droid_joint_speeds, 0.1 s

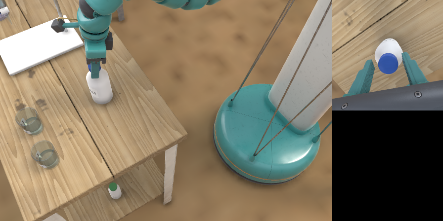R joints 13 18 -13 19 -22 -40 -167, 759 -201 155, 17 -6 -98, -34 -94 0, 51. Torso joints 739. Camera 891 366 866, -27 -42 -87, -85 53 2

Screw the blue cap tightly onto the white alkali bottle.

[0.31, 0.18, -0.07, -0.26, 0.41, 0.02, 0.27, 0.58, 0.001]
